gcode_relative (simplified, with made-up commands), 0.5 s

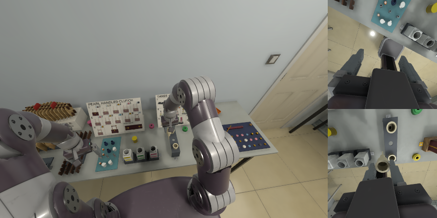R 435 -156 258, 1 0 -100, -2 -100 0, 38. L 342 293 301, 0 -1 -100, 18 -98 1, 94. Base. Camera 20 -18 910, 67 -17 -73, -24 -97 0

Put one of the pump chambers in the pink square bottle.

T1 G91 G1 X-27.7 Y91.2 Z14.8 A0.0 B0.0 C0.0 S33.9
